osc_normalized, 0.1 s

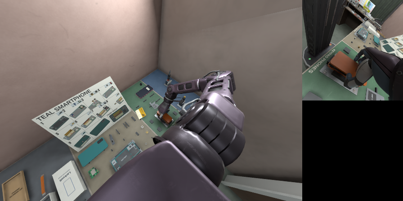R 258 -334 45, -13 0 -99, -2 100 0, 26, tips 14 13 91, 13 66 91, 6 37 54, -8 35 48, -18 34 44. Base. Camera 101 -53 708, 40 -38 -84, -69 -72 0

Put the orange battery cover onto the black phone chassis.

[-0.002, -0.003, -0.009, 0.000, 0.000, 0.000, 0.72, 0.000, 0.000, 0.000, 0.000, 0.000, 0.000, 0.000, 0.000, 0.000, 0.000, 0.000, 0.000, 0.000, 0.000, 0.000, 0.000, 0.000, 0.000]
